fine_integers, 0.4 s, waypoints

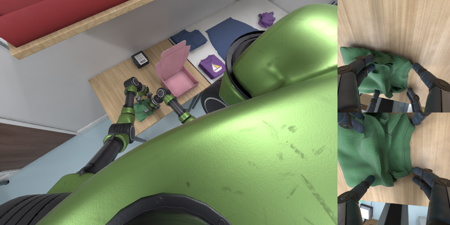R 410 -88 830, 12 19 -97, 1 -98 -19, 83, tips 0 -51 145, 12 49 147, -12 49 147. L 518 -86 830, -11 19 -98, -7 -98 -18, 83, tips 0 51 145, 12 -49 147, -12 -49 147. Base. Camera 76 -30 1700, 26 -18 -95, -56 -83 0
41032,-8800,82992,-29411,-17,-1831,8286,0,-5062,14539,1152,4946,14665,-1151,4923,14657,51788,-8594,82998,-29512,897,1671,8295,0,5067,14533,1152,-4950,14660,-1151,-4926,14689,0,0,0

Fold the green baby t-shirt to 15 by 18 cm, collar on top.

41032,-9350,82868,-29215,9,-1749,5895,0,-3525,14447,1152,3651,14616,-1152,3629,14608,51790,-9133,82880,-29315,880,1687,5951,0,3513,14440,1152,-3670,14611,-1151,-3638,14639,5,36,4
